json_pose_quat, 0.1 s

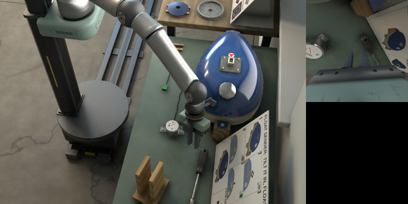R 623 -499 70, 4 -30 -95, 83 -52 20, 22. Camera 680 -1315 1399, -14 59 -80, 98 19 -4
{"arm": {"position": [0.623, -0.499, 0.070], "rotation": [0.146, 0.869, 0.469, -0.053], "gripper": 0.022}}

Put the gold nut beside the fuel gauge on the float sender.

{"arm": {"position": [0.601, -0.485, 0.076], "rotation": [0.067, 0.943, 0.325, 0.003]}}
